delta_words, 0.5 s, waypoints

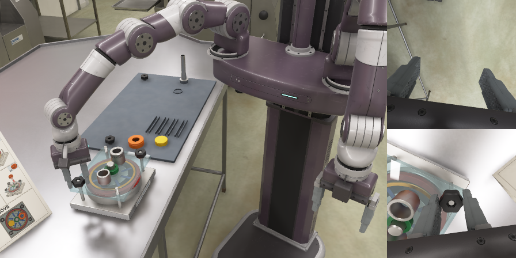R -352 722 817, 0 100 0, -94 0 -34, 36. L 299 637 588, 0 100 0, 79 0 -61, 94. Base. Camera 1630, -2 56 83, 100 3 0

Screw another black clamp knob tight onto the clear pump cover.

R up 10 near 1 cw 1 open 7 L right 0 B500500500
